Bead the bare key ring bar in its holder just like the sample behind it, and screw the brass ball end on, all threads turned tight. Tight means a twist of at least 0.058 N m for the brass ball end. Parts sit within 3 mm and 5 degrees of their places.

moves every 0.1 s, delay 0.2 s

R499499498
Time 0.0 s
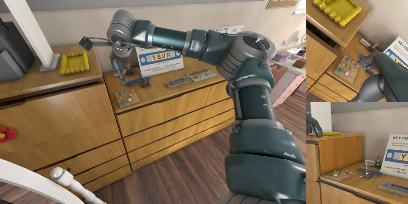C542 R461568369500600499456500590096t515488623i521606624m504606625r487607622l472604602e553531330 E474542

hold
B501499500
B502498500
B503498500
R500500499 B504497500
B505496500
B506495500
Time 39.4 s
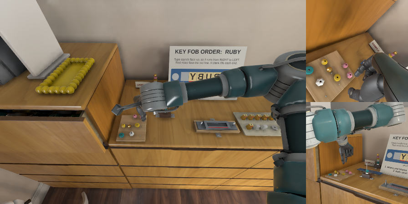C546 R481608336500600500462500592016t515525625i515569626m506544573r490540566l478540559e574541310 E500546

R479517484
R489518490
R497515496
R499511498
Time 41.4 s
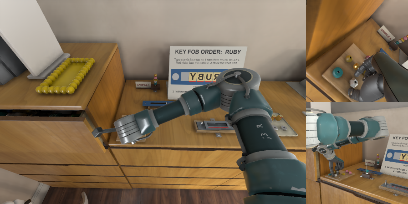C546 R471629328500600500485500599016t515525625i515569626m506543574r490540566l478539560e553556318 E500546

R499500499
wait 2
Rt500506500i500493500
hold
Ri500493500
Rt500505500i501492500
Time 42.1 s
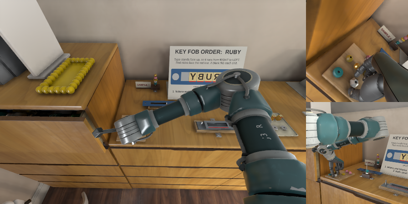C546 R471629328500600500485500599010t515529625i515564626m506543574r490540566l478539560e553556318 E500546

Rt500502499i501495499
Rt500506498i501492497m500500498r500500498l501500498
Ri501493497m500500497r500500497
Rt501510498i501493498m500500497l501500497
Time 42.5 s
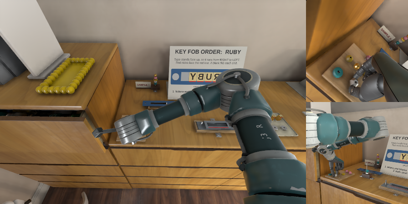C546 R471629328500600500485500599008t515529625i516561626m506543574r490540566l478539559e553556318 E500546

Rt501509498m500500497r500500497
Rm500500497r500500497l500500498
hold
Ri501491498m500500497r500501498l500501498
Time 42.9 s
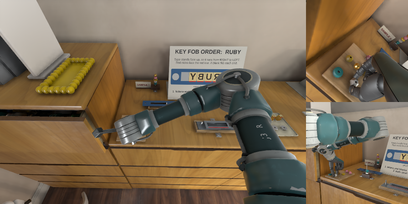C546 R471629328500600500485500599007t515531624i516561626m506544569r490540561l479540556e553556318 E500546

R499496499
R499491499
R499484499r500501499l500500499
R500478500500501499500
R506472504500504499500
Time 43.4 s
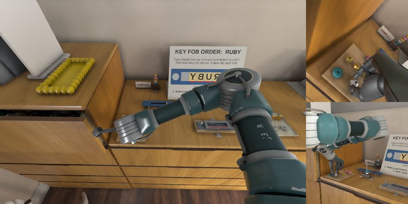C546 R471628328500600500485500599007t515531625i515561626m506544567r490541560l478541554e553555318 E500546

R514468510500506500500
R524470516500508500500
R530475521500509500500
R533480523500509500500
